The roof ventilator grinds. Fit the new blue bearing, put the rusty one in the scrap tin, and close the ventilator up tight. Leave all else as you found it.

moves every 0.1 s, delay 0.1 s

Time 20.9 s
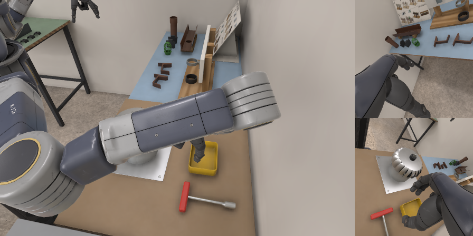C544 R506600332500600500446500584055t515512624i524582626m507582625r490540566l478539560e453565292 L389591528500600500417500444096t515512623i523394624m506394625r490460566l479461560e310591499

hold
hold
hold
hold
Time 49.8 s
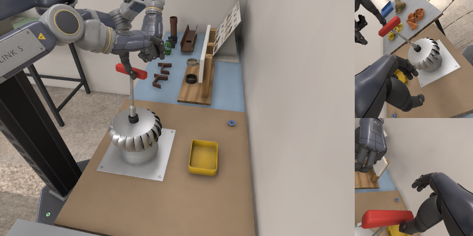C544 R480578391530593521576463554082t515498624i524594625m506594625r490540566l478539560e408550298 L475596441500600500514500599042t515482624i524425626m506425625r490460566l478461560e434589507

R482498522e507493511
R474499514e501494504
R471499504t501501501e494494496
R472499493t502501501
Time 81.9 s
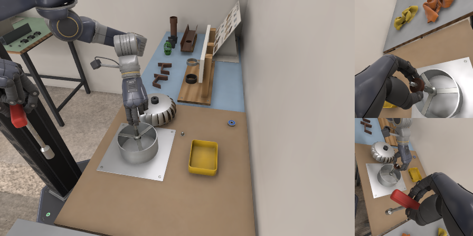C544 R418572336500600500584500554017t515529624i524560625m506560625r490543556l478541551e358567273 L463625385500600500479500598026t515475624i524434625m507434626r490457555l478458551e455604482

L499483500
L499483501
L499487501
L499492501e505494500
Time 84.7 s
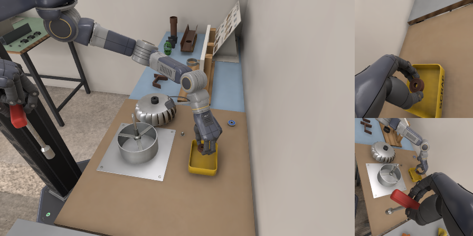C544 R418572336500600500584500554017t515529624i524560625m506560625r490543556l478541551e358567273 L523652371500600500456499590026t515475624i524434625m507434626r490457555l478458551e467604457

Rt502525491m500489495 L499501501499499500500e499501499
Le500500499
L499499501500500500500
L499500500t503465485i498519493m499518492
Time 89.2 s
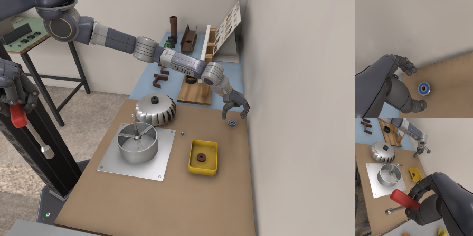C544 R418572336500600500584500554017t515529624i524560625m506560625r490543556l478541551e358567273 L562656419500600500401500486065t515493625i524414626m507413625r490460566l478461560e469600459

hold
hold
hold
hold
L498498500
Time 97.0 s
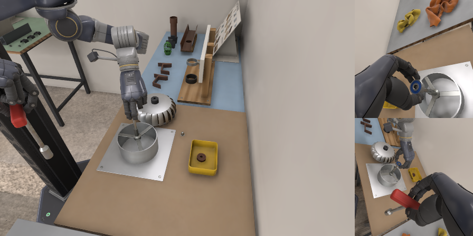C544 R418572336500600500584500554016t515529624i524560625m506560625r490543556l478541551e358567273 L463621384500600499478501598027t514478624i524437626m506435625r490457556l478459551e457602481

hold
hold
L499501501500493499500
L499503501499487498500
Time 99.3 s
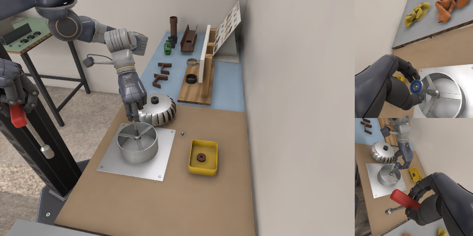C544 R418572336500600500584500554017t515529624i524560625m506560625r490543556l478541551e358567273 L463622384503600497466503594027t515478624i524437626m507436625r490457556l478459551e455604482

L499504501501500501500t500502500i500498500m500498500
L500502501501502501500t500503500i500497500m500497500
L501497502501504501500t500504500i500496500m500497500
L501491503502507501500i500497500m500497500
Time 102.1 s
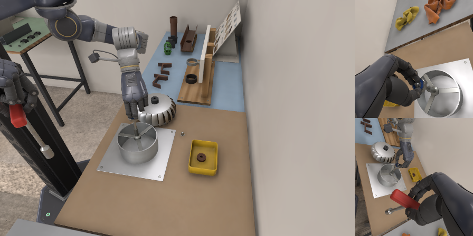C544 R418572336500600500584500554017t515529624i524560625m506560625r490543556l478541551e358568273 L463622386500600501478499598011t515467624i523442624m506440624r490460566l478461559e456602482

L499513501t501493498i500499500m500502499r500500498l501500498e496503503
L500513501t501491498i500501499m500504499r500500497
L500513501m500504499l501499497
L499513501t501487496i500504499m500505499r500500497
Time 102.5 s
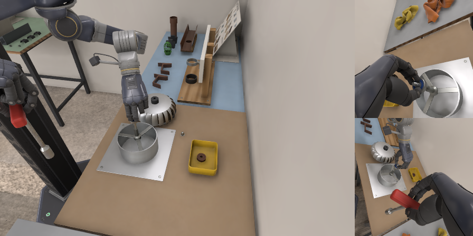C544 R418572336500600500584500554017t515529624i524560625m506560625r490543556l478541551e358568273 L463625386500600501478499598011t515466624i523441624m506441624r490460564l479461558e455603482

L499513501t501488497i500503500m500504499r500500497l501500498
L499513501t501491497i500501500m500502499r500500497l500500498
L500513501t501493498i500499501m500501500r500500497l500500498
L500513501t500496499i500498501m500500501r500500497l500500498
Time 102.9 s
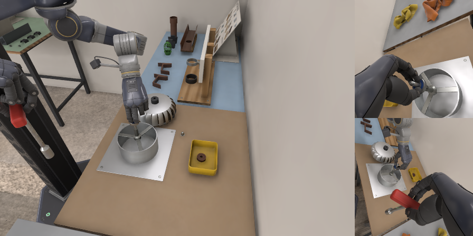C544 R418572336500600500584500554017t515529624i524560625m506560625r490543556l478541551e358568273 L463627386500600501478499598009t515466624i523443624m506442624r490460561l479460555e454604482

L500512501t500497499i500497501m500499501r500499498l500499498
L499513502t500498499l500499499
L500513502t500499500i501496502m500498501r499499501l500500501
L500513501r499500502l500501502
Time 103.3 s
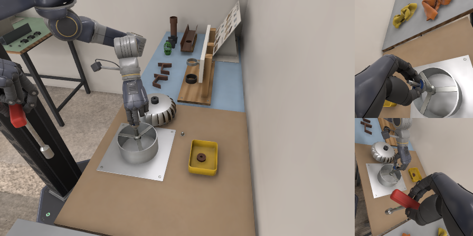C544 R418572336500600500584500554017t515529624i524560625m506560625r490543556l478541551e358568273 L463630386500600501478499598009t515466623i523442623m506442624r490459559l479459553e453606483

L500513501t500496499i500498501m500500501
L500513502m500499501r500499500
L499513502t500498500i500496501r500499500
L500513501i501496501m500498501
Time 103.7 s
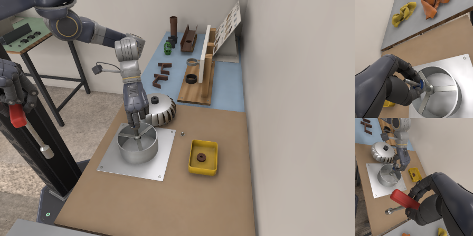C544 R418572336500600500584500554017t515529624i524560625m506560625r490543556l478541551e358568273 L463632386500600501478499598009t515466624i523442624m506442624r490459560l478460555e451607483

L500513501t500499500r500500501l501500501
L500513502r500501502
L500513502t501500500l501500502
L500513501r500500502
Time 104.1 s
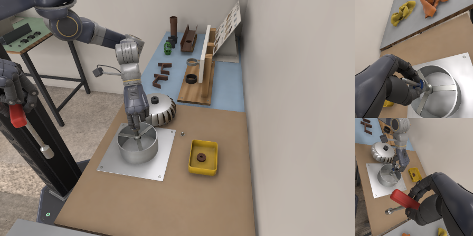C544 R418572336500600500584500554017t515529624i524560625m506560625r490543556l478541551e358567273 L463634386500600501478499598009t515466624i523443623m506442623r490459562l479460556e450608483

L500516502t500498500r500500501l500500501
L500518502t501496499i500497502m500499501r500500499l500500499
L500520502t501493499i500498502m500500501r500500497l500499498
L501500501501500501500
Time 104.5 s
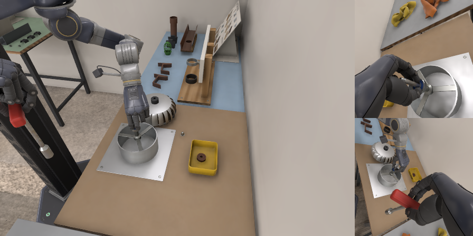C544 R418572336500600500584500554017t515529624i524560625m506560625r490543556l478541551e358568273 L463634385501600500478500598009t515467624i523443623m506443623r490459562l479460556e449609483

Lr500500497l501499498
Lr500499497l500499498
Lt500494499i500501500m500502500
L498503501l500499498
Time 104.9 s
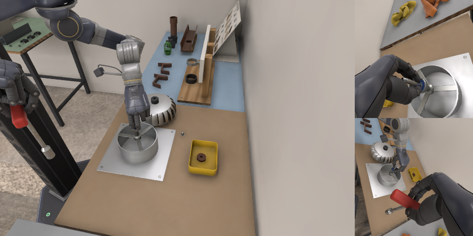C544 R419572336500600500584500554017t515529624i524560625m506560625r490543556l478541551e358567273 L464634386499600501478499598007t516463624i523441625m506443624r490459558l479459553e450608483

Li500502500r500499498
L499500501501501500500t500498499i500499500m500499500r500499499l500500499
L499495501t500510501i501489502m500488502r500500502l501501502
L499484500501500500500t500525501i501478501m500475502r500501504l500501503
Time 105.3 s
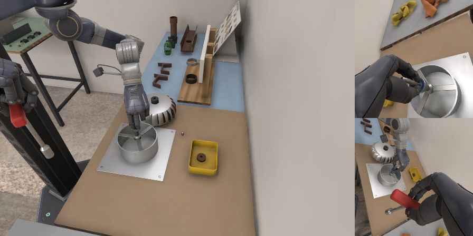C544 R418572336500600500584500554017t515529624i524560625m506560625r490543556l478541551e358567273 L463634386500600502479498598005t515462624i523441625m506444624r490458557l478458552e451608483

L498469500t500530501i501474500m500473501r500502508l500501504
L498463500m500480499l500501503e520478495
L499465501500502500500r500501505e518477496
L501471507500504500500l500500502
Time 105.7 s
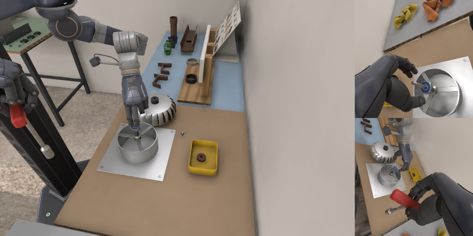C544 R418572336500600500584500554017t515529624i524560625m506560625r490543556l478541551e358567273 L463621386500600502479498598061t515491625i524415625m506415625r490460565l478460556e458599481

L503479516500506500500m500499500l500500502
L506487529500509500500
L509494541499511501500
L511500549499512501500l501500501
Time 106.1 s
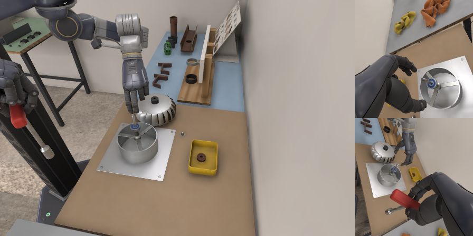C544 R418572336500600500584500554017t515529624i524560625m506560625r490543556l478541551e358567273 L466613395500600502490498599065t515493625i524413625m506413625r490460566l478460558e453599488

L511506552500512500500e465509525
L511510551500511500500l500501501e467508520
Rt503526491i498489496 L511514550500511500500l500501501e470508515
L511519547501512500500
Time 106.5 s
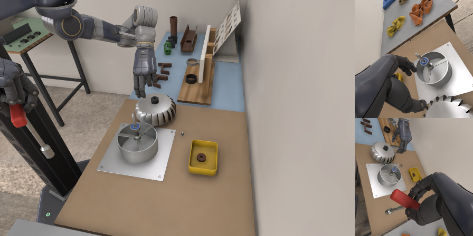C544 R418572336500600500584500554017t515529624i524560625m506560625r490543556l478541551e358568273 L471616417500600501507499600065t515493625i524413625m506413625r490460566l479461559e438603498

L509525543501513500500
L507530534500513500500
L504534522500511500500
L502531512501508499500e491508498
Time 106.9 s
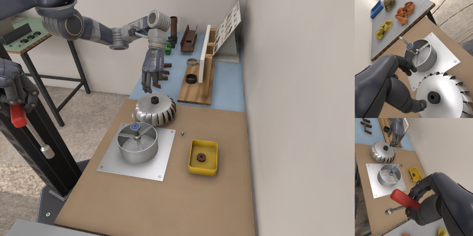C544 R418572336500600500584500554017t515529624i523561625m506560626r490543556l478541551e358567273 L475626433499600501523500597065t515493625i524413625m506413625r490460566l479461560e431607499

L500522505501504499500
L499512501
hold
L500500500500500500500
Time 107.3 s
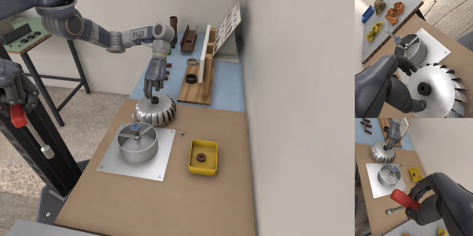C544 R418572336500600500584500554017t515529624i523561625m506560626r490543556l478541551e358567273 L476636436500600501531499595065t515493625i524413625m506413625r490460566l479461560e427610498

hold
hold
L499504500t500496500i500506500m500505500
L500510500
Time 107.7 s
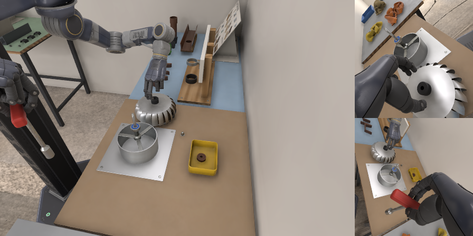C544 R418572336500600500584500554017t515529624i523561625m506560626r490543556l478541551e358567273 L476636436500600501531499595065t515493625i524413625m506413625r490460566l479461560e428610498

L500517500499499500500t500496500i500506500m500505500
L500521500t500496500i500505500m500505500
L500518500t500496500i500505500m500505500
L499512500t500496500i500505500m500505500
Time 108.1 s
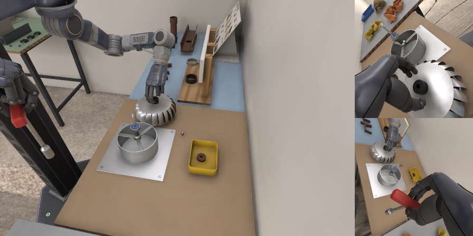C544 R418572336500600500584500554017t515529624i523561625m506560626r490543556l478541551e358567273 L476644436500600500530500595053t515488625i524421625m506420625r490460566l479461560e425614496

L499506500t500496500i500505500m500505500
Lt500496500i500505500m500505500
Lt500496500i500505500m500505500
Lt500495500i500505500m500505500
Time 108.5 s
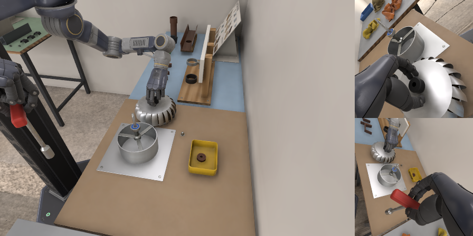C544 R418572336500600500584500554017t515529624i523561625m506560626r490543556l478541551e358567273 L476646436500600500530500595042t515483625i524427625m506426625r490460566l479461560e424615495

Lt500495500i500505500m500505500
Lt500495500i500505500m500505500
Lt500495500i500505500m500505500
Lt500495500i499500500m500505500
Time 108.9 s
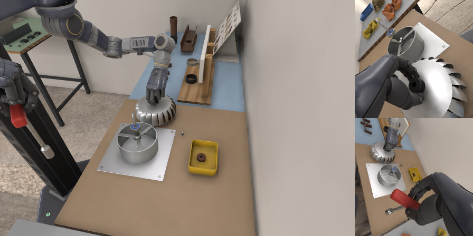C544 R418572336500600500584500554017t515529624i523561625m506560626r490543556l478541551e358567273 L476646436500600500530500595031t515478625i524432625m506432625r490460566l479461560e424615495

Lt500498500i499501500m501500500
Lt500491498i499504499m500503499r500500499l500500499
L499500501t501484496i499509498m500506497r500500497l501500497
Lt501485496i499508498
Lt501485496i499509498m500508497r500500497
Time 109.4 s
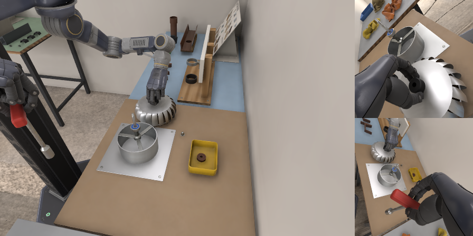C544 R418572336500600500584500554017t515529624i523561625m506560626r490543556l478541551e358567273 L476646436500600500530500595028t515476624i524433626m506433625r490460564l479461558e424615496

Li499509498r500500497l501500497
L499498500t501484496
L499493500m499508497r500500497
L499486500t501483496i499509498r500500497l500500498e504493505
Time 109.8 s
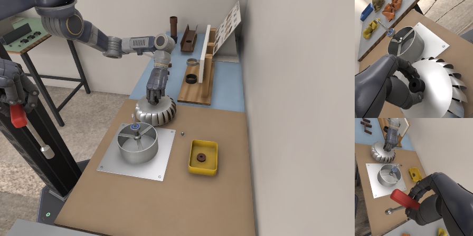C544 R418572336500600500584500554017t515529624i523561625m506560626r490543556l478541551e358567273 L476646436500600500530500595028t515476624i524434626m506434625r491460561l480461555e424615496

L499473500500498499500t502481495i498510497m499509497l500500498e506489507
L499461499500495499500t502479494i498511496m500510496r500499497e509486508
L498452496500493500500l500499498e512483508
L497448493500493500500i499511497e517480507
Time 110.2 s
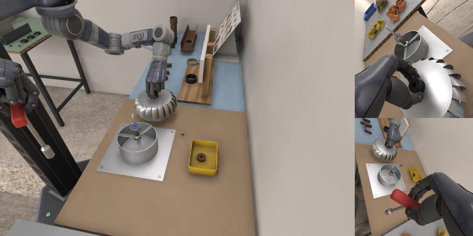C544 R418572336500600500584500554017t515529624i523561625m506560626r490543556l478541551e358567273 L476633435500600500525500597027t515476624i524434625m506434625r491460558l479461553e428609499

L496447488500492500500r499499499e519478507
L495449483499491500500e521476505
L493452476499491500500m500510497r499499499l500499499e524475502
L491457470500491500500e528473498
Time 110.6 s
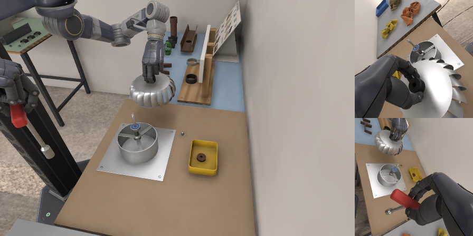C544 R418572336500600500584500554017t515529624i523561625m506560626r490543556l478541551e358567273 L475611429501600500513500599027t515476624i524434625m506434625r490459557l479460552e437598501

L489463463500491500500e530473494
L488469458500491501500r500498499l500499500e533473489
L488476454500492500500e534474485
L487483452499492500500e533474480
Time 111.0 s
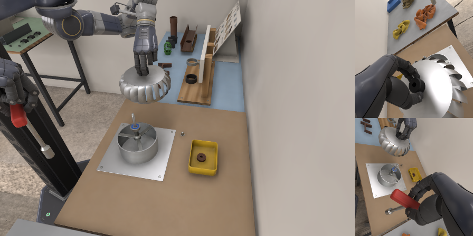C544 R418572336500600500584500554017t515529624i523561625m506560626r490543556l478541551e358567273 L471597415500600500501500600027t515476624i524434626m506434626r490458556l478459551e448589498

L486490451499491500500e532476476
L487497453499491500500e529478474
L489506462499491500500e521487478
L492515473500492500500
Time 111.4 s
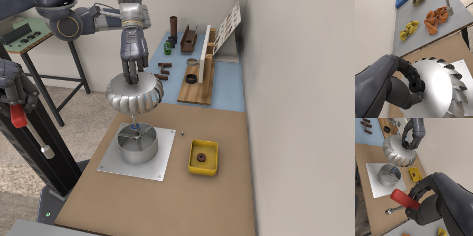C544 R418572336500600500584500554017t515529624i523561625m506560626r490543556l478541551e358567273 L465593391500600500487500599027t515476624i524434626m506434626r490457555l478458551e464577485

L496524485500494500500
L498529494499495500500
L498524499
L499515501
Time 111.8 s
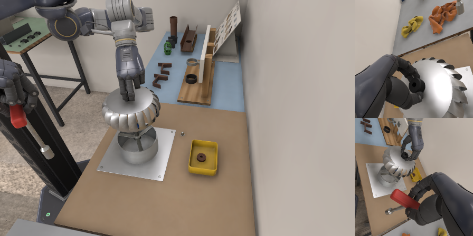C544 R418572336500600500584500554017t515529624i523561625m506560626r490543556l478541551e358567273 L463604385500600500478500598027t515476624i524434626m506434626r490457555l478458551e464582483

L499507501
hold
hold
hold
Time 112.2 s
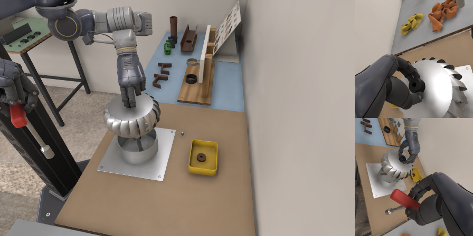C544 R418572336500600500584500554017t515529624i523561625m506560626r490543556l478541551e358567273 L463607385500600500478500598027t515476624i524434626m506434626r490457555l478458551e463584484

L500500500500500499500
L500501500499500498500
L499503500
L499505500e499501502
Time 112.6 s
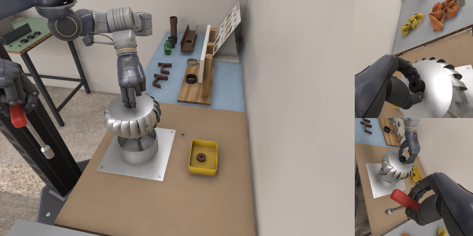C544 R418572336500600500584500554017t515529624i523561625m506560626r490543556l478541551e358567273 L463608385502600499478502598027t515476624i524434626m506434626r490457555l478458551e463585484

L499507500
L499508501
L498510501
L498512501
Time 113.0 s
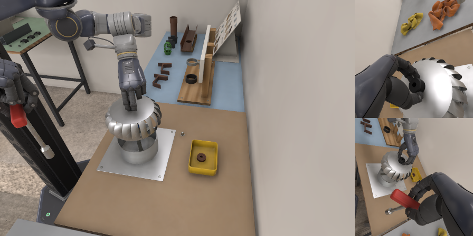C544 R418572336500600500584500554017t515529624i523561625m506560626r490543556l478541551e358567273 L463612385502600499478501598027t515476624i524434626m506434626r490457555l478458551e461586485

L499514500t503479495m499511496
L500516500
L500516501
L499515501
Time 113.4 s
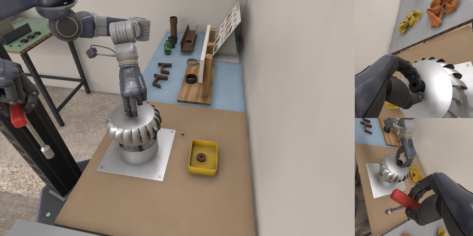C544 R418572336500600500584500554017t515529624i523561625m506560626r490543556l478541551e358567273 L463618385502600499478501598027t516476625i524434626m506434625r490457555l478458551e460590486

L499513500
L499511500e497504502
L499507501
L499504501
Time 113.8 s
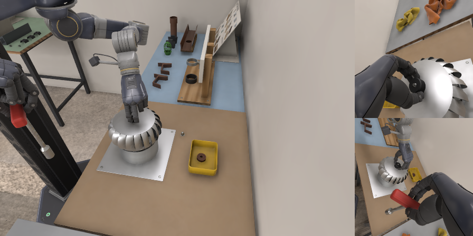C544 R418572336500600500584500554017t515529624i523561625m506560626r490543556l478541551e358567273 L463625385501600499478501598027t516476625i524434626m506435625r490457555l478458551e457594487

hold
hold
Rt502525490i499489496
hold
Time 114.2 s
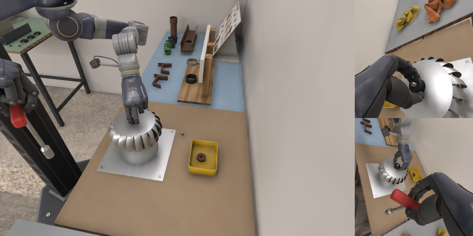C544 R418572336500600500584500554017t515529624i523561625m506560626r490543556l478541551e358567273 L463626385502600499478501598027t516476625i524434626m506435625r490457555l478458551e457594487

L499500500t500484496i499508498m500507497
L499500500500499500500t500495499i499503499m500502499
Lt500501500i500499500m500499500
Lt500502500i500498500m500498500
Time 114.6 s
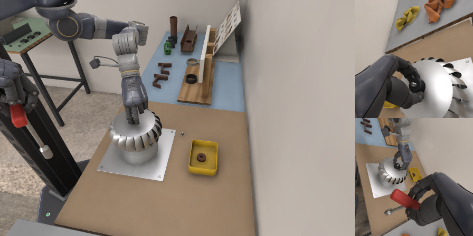C544 R418572336500600500584500554016t515530624i524561625m506561626r490543556l478541551e358567273 L463626385501600499478501597028t516477625i524434626m506434626r490457555l478458551e457594487

L499499501500501500500t500503500i500497500m500497500
L499494501t500504500i500496500m500496500
L499488501t500506500i500493500m500492500r500502504l500502504
L499481501t499503500m500494500r500501503l500501503
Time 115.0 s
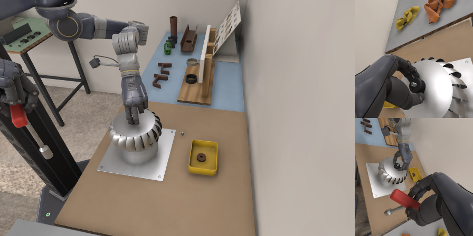C544 R418572336500600500584500554016t515530624i524561625m506561626r490543556l478541551e358567273 L463624385501600499478501598036t516480625i524430626m506430626r490457556l478458551e458593486

L501476501500501500500t499501500i499496500r500502507l501502506
L508479504500502500500r500501504l501500503
L516486508500504500500t500499500l500500503
L527497513500505500500m501500500r500500502l500500502
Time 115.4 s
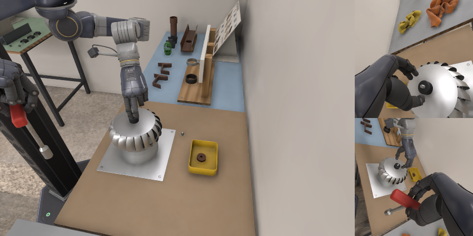C544 R418572336500600500584500554016t515530624i524561625m506561626r490543556l478541551e358567273 L466615386502600499481501598043t515483625i524425626m506425626r490459562l479460556e459589487

L535506517500505500500r500500502e492503508
L540513519500505500500r500500502e492505507
L541518520500505500500r500500502l501500501
L540522520500505500500
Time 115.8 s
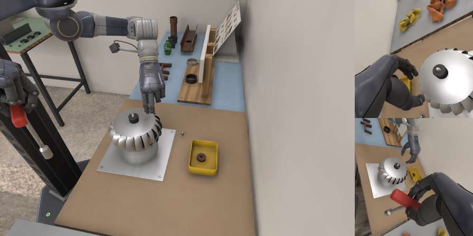C544 R418572336500600500584500554016t515530624i524561625m506561626r490543556l478541551e358567273 L482619393501600499488501599043t515482625i523425626m507425626r490459564l478460558e456591489

L539526519501506500500r500500502
L535531517501506500500l500501501
L531535514500506500500e501510492
L525540511500506499500e501511491
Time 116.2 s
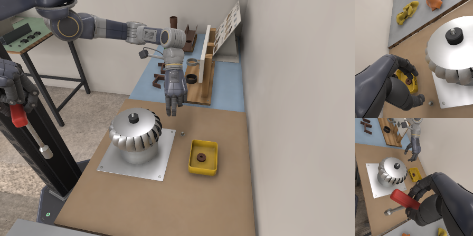C544 R418572336500600500584500554016t515530624i524561625m506561626r490543556l478541551e358567273 L497629400500600499496501600043t515482625i523425626m507425626r490459566l479460559e455596488

L518543509501505499500e500514490
L510542506501505499500e499516489
L505536503500504499500e499514490
L502525501
